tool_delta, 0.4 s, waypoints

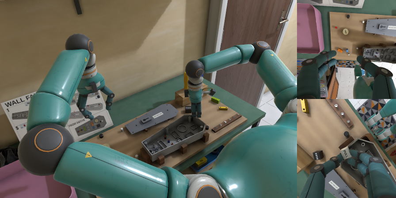R 177 609 678, 10 99 2, -10 3 -99, 11, tips 0 -15 145, 12 16 147, -12 10 145. L -208 428 516, 0 100 0, 85 0 53, 50, tips 0 34 146, 12 -33 147, -12 -33 147. Base. Camera 736, -5 60 80, 100 7 0

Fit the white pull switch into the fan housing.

R485526510504499470499t500501500i500497499m500503501 L500500500500500500501t500501500i500499500m500499500 B500500500
